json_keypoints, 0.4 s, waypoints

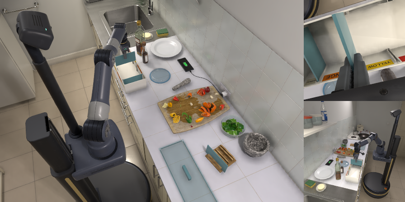R 378 561 169, 1 0 -100, -2 100 0, 3. Base. Camera 117 -714 1226, 21 60 -77, 93 -37 -4
{"arm": {"points": [377.0, 560.4, 289.0, 378.2, 549.4, 169.0, 377.8, 572.5, 169.1]}, "base": [0.0, 0.0, 0.000]}

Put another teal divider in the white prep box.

{"arm": {"points": [377.8, 562.3, 241.9, 379.1, 552.6, 121.9, 378.8, 572.7, 121.9]}, "base": [0.0, 0.1, 0.000]}
